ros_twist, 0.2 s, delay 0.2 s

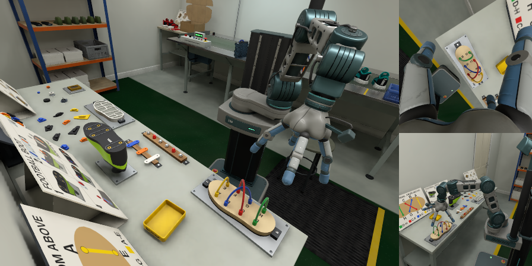R 525 295 245, 23 -6 -97, 9 -99 9, 160, tips 0 -94 157, 124 0 138, 0 93 157, -124 0 138. Base. Camera 1020 302 609, -71 -42 -57, -55 84 7

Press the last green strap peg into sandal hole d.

finished: true
